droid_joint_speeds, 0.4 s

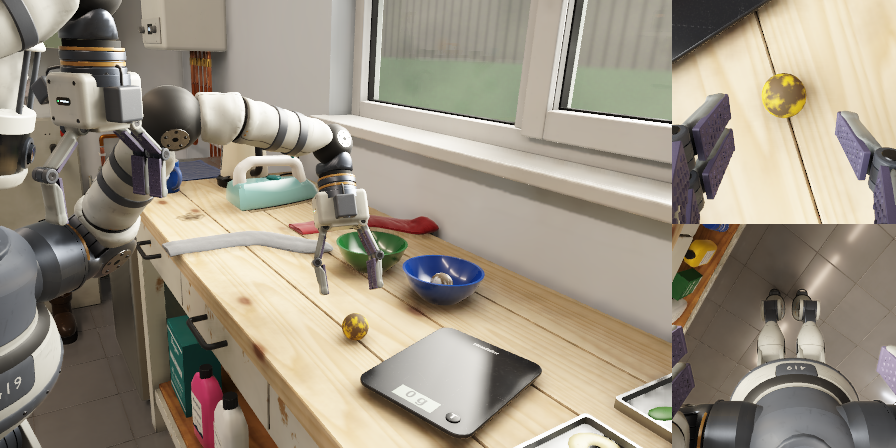R joints 170 1 86 62 -34 -112 72, 280 28 261, 0 0 -100, 0 -100 0, 120. L joints 163 -9 -57 93 64 -84 -118, 449 340 83, 32 -34 -88, -79 -61 -5, 72. Torso joints 390. Camera 750 -404 439, -38 87 -31, 91 41 3

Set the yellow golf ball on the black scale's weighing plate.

[0.00, 0.00, 0.00, 0.00, 0.00, 0.00, 0.00, 0.00, -0.15, -0.07, 0.09, 0.11, 0.19, 0.15, -0.08, 0.40, 0.000]
